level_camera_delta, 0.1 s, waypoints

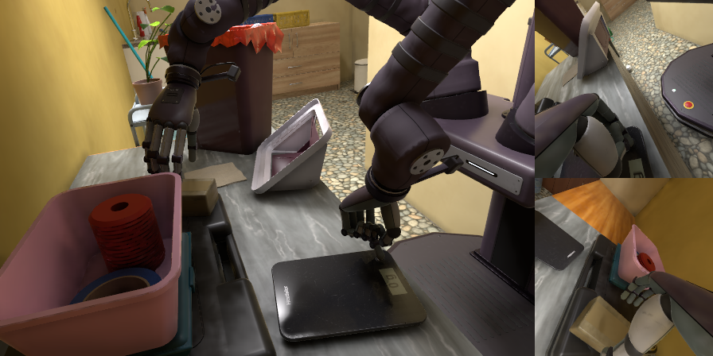R -186 263 610, -17 99 2, -11 0 -99, 84, tips 15 -7 140, 21 92 141, 4 92 141, -12 93 136, -28 96 121. L 159 416 497, 6 99 -16, 34 -17 -92, 0, tips 22 -46 90, 16 -40 139, 7 -35 80, -8 -32 70, -22 -32 63. Camera 447, -4 45 89, 100 10 0

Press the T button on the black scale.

R500500500500502500502t500499500i500501500m500501500r500500500l500500500 L501498499t500500500i499497502m500500500r500500500l500501501
